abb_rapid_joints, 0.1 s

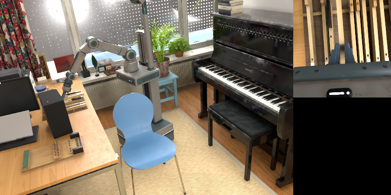R joints 8 54 -3 86 -8 8 15, 746 -140 102, 50 -15 -85, -29 -96 0, 10. Torso joints 542. Base. Camera 1332 2046 1039, -51 -74 -44, -78 61 -12
MoveAbsJ [8.5,54.3,-3.1,86.1,-7.8,8.1,14.8], vmax, fine, tool0;
g_MoveTo 10.5;
Set_torso [541.7];
Set_base [0.0,0.0,0.0];

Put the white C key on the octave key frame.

MoveAbsJ [5.0,48.1,-5.2,93.6,-7.1,7.1,16.3], vmax, fine, tool0;
g_MoveTo 0.1;
